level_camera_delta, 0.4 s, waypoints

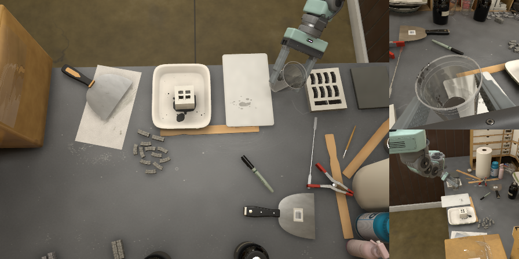R 250 873 379, -36 50 -79, -92 -32 22, 69. Camera 981, -1 96 27, 100 1 0

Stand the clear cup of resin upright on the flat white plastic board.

R440506508482544471499
